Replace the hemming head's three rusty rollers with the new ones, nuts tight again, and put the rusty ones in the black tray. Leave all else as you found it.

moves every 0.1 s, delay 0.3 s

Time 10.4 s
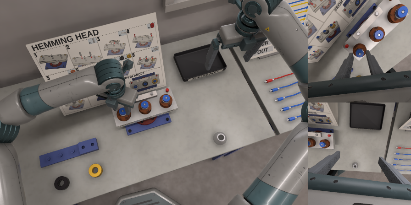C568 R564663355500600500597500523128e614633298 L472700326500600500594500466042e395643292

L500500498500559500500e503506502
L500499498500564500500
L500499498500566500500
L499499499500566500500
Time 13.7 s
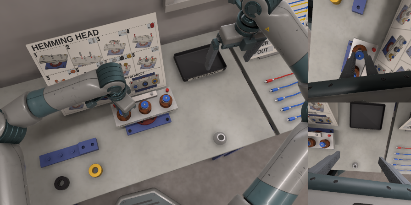C568 R564663355500600500597500523128e614633298 L472703325500600500420500561026e395650293

L499499499500436501500
L499499499500436501500
L499499499500436501500e503492500
L499499499500437501500
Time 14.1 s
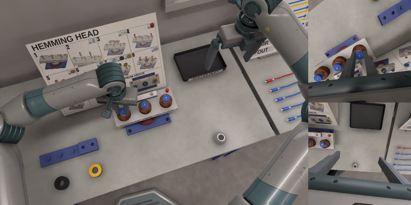C568 R564663355500600500597500524128e614633298 L472703325500600500400500497026e395648292

L499499499500437501500
L499499499500436501500
L499499499500436501500e502491499
L499499499500436501500
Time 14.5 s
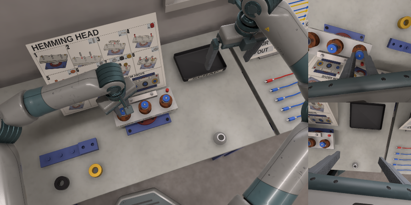C568 R564663355500600500597500524128e614633298 L472703325500600500439500421026e394645292

L499499499500436501500
L499499499500436500500
L499499499500437500500e502490499
L499499499500437500500
